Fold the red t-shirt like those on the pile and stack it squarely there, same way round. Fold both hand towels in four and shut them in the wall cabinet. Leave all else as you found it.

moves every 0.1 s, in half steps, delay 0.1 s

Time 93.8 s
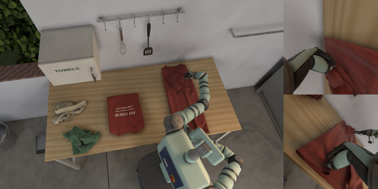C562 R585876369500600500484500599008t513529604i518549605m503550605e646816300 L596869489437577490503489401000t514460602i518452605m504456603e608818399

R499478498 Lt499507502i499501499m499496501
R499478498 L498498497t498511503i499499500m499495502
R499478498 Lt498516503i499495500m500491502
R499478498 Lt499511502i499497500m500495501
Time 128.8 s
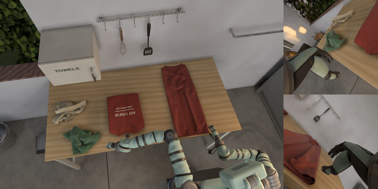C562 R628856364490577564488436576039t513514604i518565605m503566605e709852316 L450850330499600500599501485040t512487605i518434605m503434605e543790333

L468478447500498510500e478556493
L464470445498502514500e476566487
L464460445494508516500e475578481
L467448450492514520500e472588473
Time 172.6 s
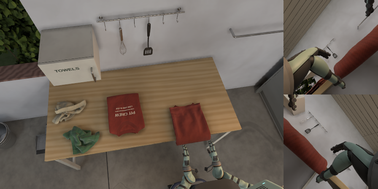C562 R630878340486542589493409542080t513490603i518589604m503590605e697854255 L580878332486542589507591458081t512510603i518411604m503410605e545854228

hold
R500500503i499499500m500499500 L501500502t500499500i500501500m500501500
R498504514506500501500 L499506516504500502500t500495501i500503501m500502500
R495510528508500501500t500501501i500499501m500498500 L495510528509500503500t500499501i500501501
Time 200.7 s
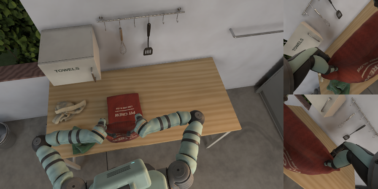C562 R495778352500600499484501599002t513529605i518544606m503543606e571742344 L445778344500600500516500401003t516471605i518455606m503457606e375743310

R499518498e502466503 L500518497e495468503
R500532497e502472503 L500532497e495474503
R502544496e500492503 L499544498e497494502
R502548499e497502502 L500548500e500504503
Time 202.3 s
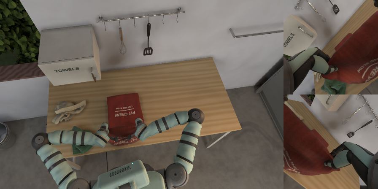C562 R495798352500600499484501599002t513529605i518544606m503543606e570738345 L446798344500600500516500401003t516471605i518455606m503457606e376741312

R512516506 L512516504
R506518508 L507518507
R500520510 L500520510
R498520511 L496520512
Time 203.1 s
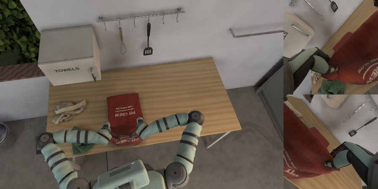C562 R496808358500600499484501599002t513529605i518544606m503543606e572747345 L447808350500600500516500401003t516471605i518455606m503457606e378749315

L500502500
hold
R499496496
hold
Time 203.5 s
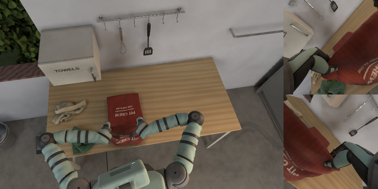C562 R496808358500600499484501599002t513529605i518544606m503543606e572747345 L447808350500600500516500401003t516471605i518455606m503457606e378750315

hold
hold
hold
hold
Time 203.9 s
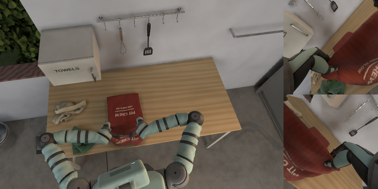C562 R496808358500600499484501599002t513529605i518544606m503543606e572747345 L447808350500600500516500401003t516471605i518455606m503457606e378750315

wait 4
B504500500
B514499500
B528498500
B541498500
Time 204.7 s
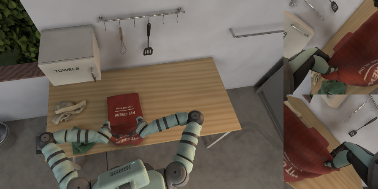C562 R496807362500600500484500599002t513529605i518544606m503543606e571747351 L446807354500600501516501401003t516471605i518455606m503457606e377750321

B547498500
R499504516 B547498500
B542498500
B531498500
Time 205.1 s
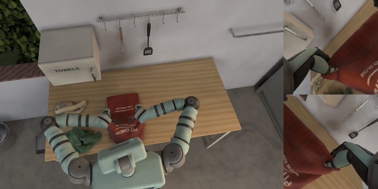C562 R493809387500600499484502599002t513529605i518544606m503543606e569747371 L444809379500600499516499401003t516471605i518455606m503457606e375750341

B516499500
hold
hold
hold
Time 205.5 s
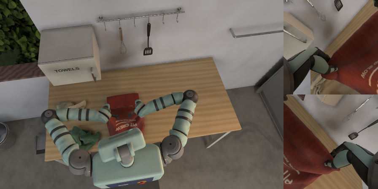C562 R493808387500600500484500599002t513529605i518544606m503543606e569747375 L444808379500600500516500401003t516471605i518455606m503457606e375749345

R497500507500500500500
hold
hold
hold
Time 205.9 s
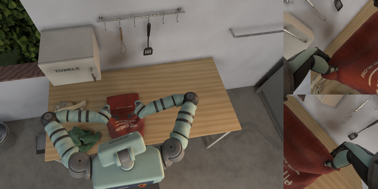C562 R493808388500600500484500599002t513529605i518544606m503543606e569747375 L443808380500600500516500401003t516471605i518455606m503457606e375750345

hold
hold
hold
hold
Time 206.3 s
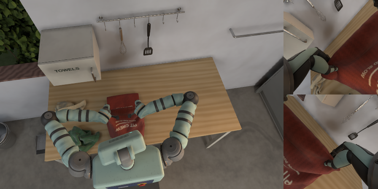C562 R493808388500600500484500599002t513529605i518544606m503543606e569747375 L444808380500600500516500401003t516471605i518455606m503457606e375750345

hold
R497514517 L499514516
R495528528 L495528528
R495534531 L495534531
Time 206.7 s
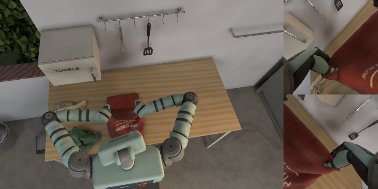C562 R492811391500600500484500599002t513529605i518544606m503543606e569748375 L443811382500600500516500401003t516471605i518455606m503457606e375751345

R496532529 L496534529
R496532529 L496532529
R495532531 L495532531
R495532531 L495534531
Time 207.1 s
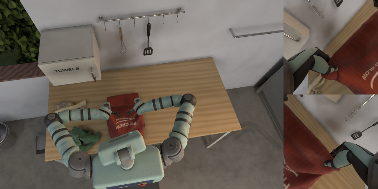C562 R491820399500600500484501599002t513529605i518544606m503543606e567756376 L442820391500600499516499401003t516471605i518455606m503457606e376759346

R496534532498500501500 L494534533499500498500
R494534533 L494534533
R494534533497500500500 L494534533499500498500
R496534532 L493534532497500500500
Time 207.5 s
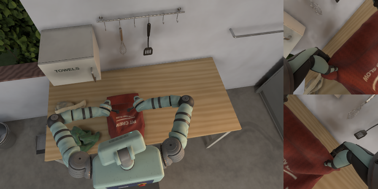C562 R490828407501600497484503599002t513529605i518544606m503543606e565762376 L440828399500600498516498401003t516471605i518455606m503457606e378764346

R496534532 L495532531
R495530531498500501500 L495530531
R495526528497500500500 L496526529499500498500
R495526528 L495524528497498500500
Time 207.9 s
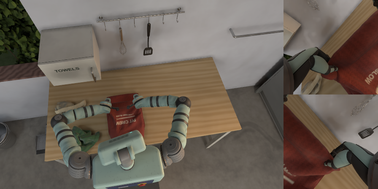C562 R489836414501600495484505599002t513529605i518544606m503543606e561766376 L439836406501600496515496401003t516471605i518455606m503457606e381769347

R496526529500500500500 L495526528
R496526529498500501500 L495526528499500498500
R495526528 L495526528
R495524528497500500500 L496524529500500500500
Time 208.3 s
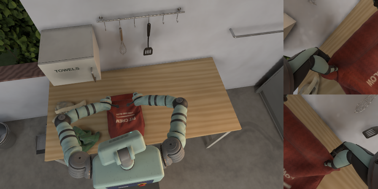C562 R488842421501600494484506599002t513529605i518544606m503543606e557770377 L438842413501600494516494401003t516471605i518455606m503457606e385773349

R495524528 L496524529498500501500
R495524528e472510502 L495524528497500500500
R495522528498500501500 L495522528
R495520528497500500500 L495520528499500498500
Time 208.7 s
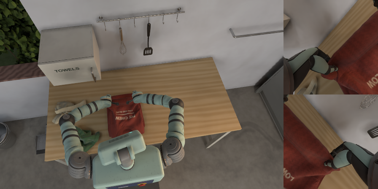C562 R487848427501600493484508598002t513529605i518544606m503543606e553772377 L437848419501600492516492402003t516471605i518455606m503457606e389775350

R497520527 L494520526497500500500
R497520527497500500500 L494520526
R495520528 L497520527497500500500
R496516522 L497516524
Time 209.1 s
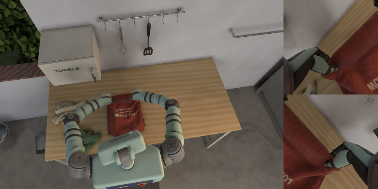C562 R485854434502599489484511598002t513529605i518544606m503543606e545776377 L436854426502599489516489402003t516471605i518455606m503457606e396779353

R498510518500500500500 L497510519
R499506516 L496508515
R496508515 L498508514500498500500
R497508517499502498500 L499508516
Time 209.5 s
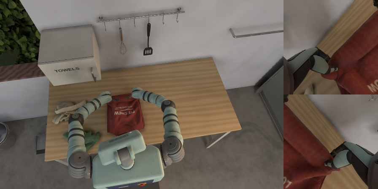C562 R485856438502599489484511598002t513529605i518544606m503543606e541778376 L435856430502599489516489402003t516471605i518455606m503457606e400780353

R498508514 L497506517500500500500
R499502508500500500500 L499502508
R501498502
L500496497
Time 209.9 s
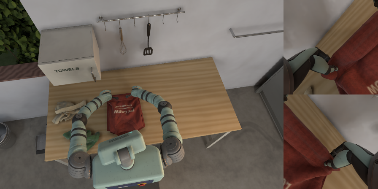C562 R484858441502599488484512598002t513529605i518544606m503543606e536780375 L435858433502599488516488402003t516471605i518455606m503457606e405782354

hold
hold
R500500500 L500500500
R500504503 L500504503
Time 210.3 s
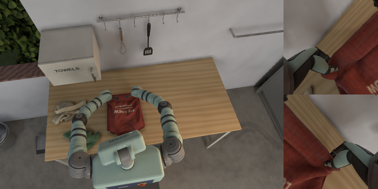C562 R484858441502599488484512598002t513529605i518544606m503543606e536780375 L435858433502599489516489402003t516471605i518455606m503457606e405782354

R500506503 L500506503
R500506503t505540478i497473485 L500506503
R500500503t503532484i498480489m501490494 L500502503t501468485i498521490m501509495
R501496504503500500500t501517494i499491496m500497497 L498496504t499483495i499509496m500502498
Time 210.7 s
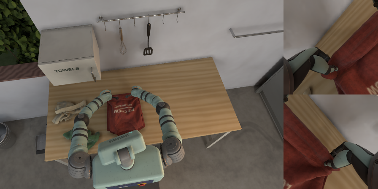C562 R484860442502599488484512598002t513529605i518544606m504544606e533782375 L435860434502599488516488402003t516471605i518455606m504457606e409783354

R501494504t499499499i500507500m499507499 L499494506503500500500t497500499i500494499m500492499
R501496504503500500500t499503499i500501499m498502499 L499494506t497496499i500499499m499497499
R499496506503500500500t499497499i500506498m499506499 L498496504503500500500t497501499i500495498m499493499
R498494504503500500500t499500499i500502498m499502499 L500496503504500502500t497499499i500499498m499497499
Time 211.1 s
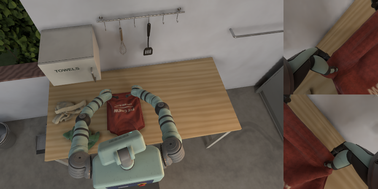C562 R484860444502599490484510598008t513528605i518549606m504549605e531782374 L434860436502599490516490402009t514472605i518450606m504451606e410783355

R498494504503500500500t499494499i500508498m499508499 L500494503t497505499i500493498m499491499
R501494504503500500500t499497499i500505499m500504500 L498494504503500500500t498502499i500496499m500496500
R501494504504500499500t500491499i500509500m500507500 L498494504504500499500t499508498i500491499m500494500
R500494503t500494500i500504501m501503501 L500494503t499506499i500495501m501498501
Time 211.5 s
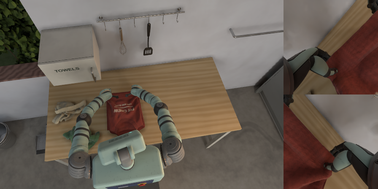C562 R483859446502600492484508598020t512523604i518557604m503556605e530782374 L434859438501600492516492402020t512476604i518444604m503444605e411783355

R500496503503500500500t500491500i500507501m500508500 L500496503503500500500t500512499i500493501m501493500
R500496503504500502500t500497501i500503501m500504500 L501496504503500500500t501505500i500498501m500496500
R500494503t500493501i500507501m500508500 L501494504503500500500t501508501i500494501m500492500
R502494503503500500500t501493500i500507500m500507500 L500494503503500500500t501506501i500493500m500492500
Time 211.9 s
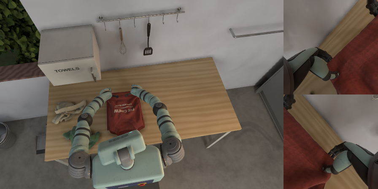C562 R483859447501600494484506599033t512517604i518562605m503562605e528782374 L434859440501600494516494401033t512484603i518438605m503439605e413783355

hold
R500496497
Li500499500
L499496496
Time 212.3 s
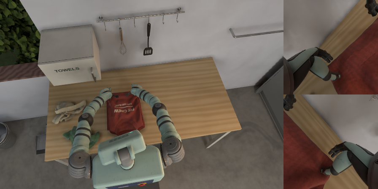C562 R483859448501600495484505599045t513510604i518569605m503568605e527783373 L434859440501600495516495401046t512490604i518432605m504431605e414783355

hold
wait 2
R501494494 L501494494
hold
R503494493 L500494493
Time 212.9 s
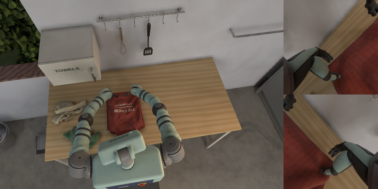C562 R483859448501600495484505599046t513510604i518569605m503568605e527782373 L434859440501600495516495401046t512490604i518432605m504431605e414783355

hold
L499496496
hold
R501488494m500501500 L501488494i500499500
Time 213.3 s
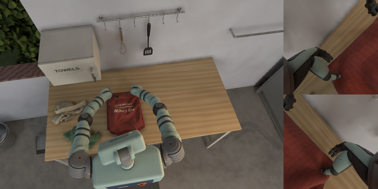C562 R483859448501600495484505599046t513510604i518569605m503568605e528782374 L434859440501600495516495401046t512490604i518432605m504431605e413783355

R501474492 L501474492
R500466490t500499500i500501500 L500466490t500501500m500499500e472476505
R503464491 L500462490
R505458479t500497500i500503500m500503500e536470514 L502458479t500503500i500498500m500497500
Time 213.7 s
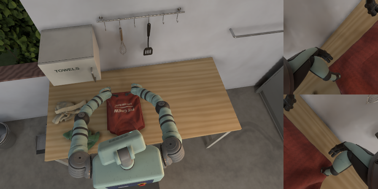C562 R483853447501600495484505599047t513510604i518569605m503569605e534779376 L434853439501600495516495401047t512491604i518431605m504431605e407779356

R509450457 L505450458
R515444441t500496500i500504500m500504500 L505444441t500504500i500496500m500496500
R516442435 L508444434
R514444436t500496500i500504500m500504500 L508444434t500504500i500496500m500496500
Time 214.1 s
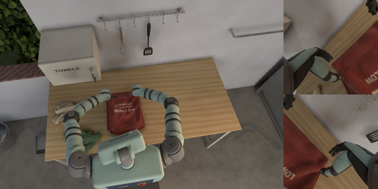C562 R485844438501600496484504599053t513507604i518572605m503572605e545772378 L435844430501600496516495401053t512493604i518428605m504427605e396773354

R514446436 L507444437i500497500
R515448438t500497500i500503500m500503500 L505448438t500503500i500497500m500497500
R516452435497500500500e539462497 L505452433
R518456431t500498500m500502500e538462495 L505456431497500500500t500502500i500498500
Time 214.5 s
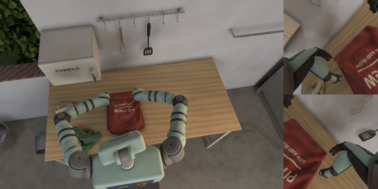C562 R489831423501600496484504599060t513503604i518576605m503576605e560762378 L436831414501600496516496401061t512497604i518424605m503424605e382765349

R520458430497500500500 L504458429m500499500e470466485
R520460430496500498500t500498500i500502500m500502500 L504458429496500501500t500502500i500498500m500498500
R519458433496500498500 L505458431
R519458433t500498500m500502500 L505458431t500502500i500498500m500498500
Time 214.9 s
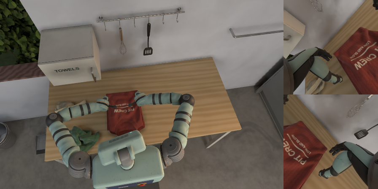C562 R493822408501600495484506599064t513501604i518578605m503578605e567755376 L437823399501600494516494401064t512499604i518422605m503422605e375758345

R519458433497500500500 L505458431497500500500
R518458431t500498500i500502500 L504458432t500502500i500498500m500498500
R518458431494500499500 L504458432496500501500m500499500
R516458433t500498500m501502500 L505458431t500502500m500498500
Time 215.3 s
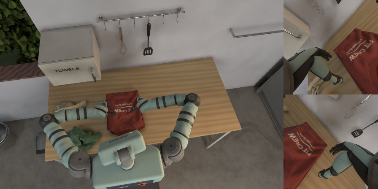C562 R497814394501600493484507598067t513500604i518580605m503579605e573748373 L437814384501600493516493402068t512501604i518420605m503420605e371751342

R518458431 L507458429497500500500m500499500
R515468448 L504468446497500500500
R506484474 L502484474
L500494493
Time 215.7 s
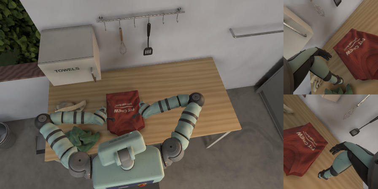C562 R500808384501600493484507598069t513498604i518580605m504581605e575743372 L438808373501600493516492402070t512502604i518420605m503420605e369746340

hold
hold
hold
hold
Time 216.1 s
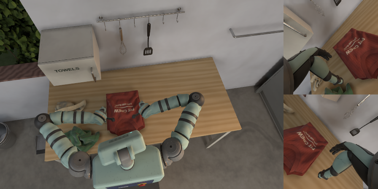C562 R500808384501600492484508598069t513498604i518580605m504581605e575743372 L438808374501600492516492402070t512502604i518420605m503420605e369746340

R500498497 L503498498
hold
hold
hold
B499502500
